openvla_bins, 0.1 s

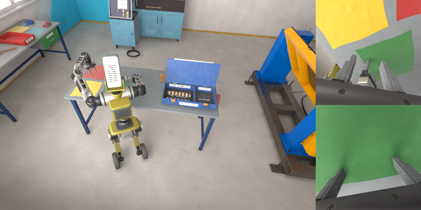R -505 -151 1997, 1 46 89, 99 12 -8, 100. L -701 -354 1896, 15 69 71, 68 -59 44, 50. Base. Camera 1386, 2 -68 -73

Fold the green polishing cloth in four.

128 125 124 126 127 126 232 130 129 131 128 125 127 116 128 128 128
